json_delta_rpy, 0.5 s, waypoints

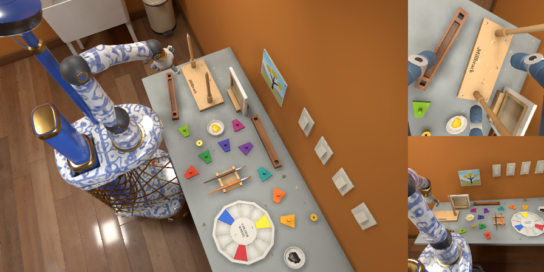R 366 209 1080, 22 35 -91, 97 -16 18, 95, tips 0 -59 147, 47 27 147, -47 27 147. Base. Camera 261 -770 2285, 9 42 -90, 93 -36 -8

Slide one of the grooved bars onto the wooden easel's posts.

{"arm": {"position": {"x": -4.0, "y": 70.2, "z": -120.8}, "rotation": {"roll": -10.7, "pitch": 6.9, "yaw": 2.1}, "grip": 0.50, "thumb": {"thumb_x": 0.0, "thumb_y": 11.9, "thumb_z": 0.0}, "index": {"index_x": -9.6, "index_y": -5.5, "index_z": 0.0}, "middle": {"middle_x": 9.6, "middle_y": -5.5, "middle_z": 0.0}}, "base": {"forward": -0.1, "left": 0.1, "turn_left": 0.0}}
